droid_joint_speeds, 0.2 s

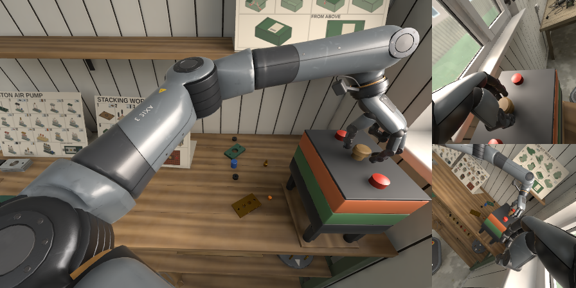R joints -35 77 91 137 132 -94 3, 291 -320 439, 0 1 -100, 77 64 1, 24, tips 16 26 124, 25 67 124, 6 67 125, -13 40 66. L joints 97 29 -68 68 122 -73 -46, 578 -115 315, 0 1 -100, 25 97 1, 42, tips 17 -17 124, 26 -75 124, 6 -76 125, -13 -42 60. Torso joints 706. Base. Head 30 42. Camera 124 42 618, 64 37 -67, 50 -87 0

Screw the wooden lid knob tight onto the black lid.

[-0.01, -0.01, -0.02, -0.01, -0.01, 0.00, -0.03, 0.75, 0.000, 0.000, 0.000, 0.000, 0.000, 0.000, 0.000, 0.000, 0.000, 0.000, 0.000, 0.000, 0.38, 0.64, -0.79, 1.24, -0.71, 1.34, 2.47, 0.56, 0.000, 0.000, 0.000, 0.000, 0.000, 0.000, 0.000, 0.000, 0.000, 0.001, 0.005, 0.018, 0.001, 0.000, 0.000, 0.00, 0.00, 0.00]
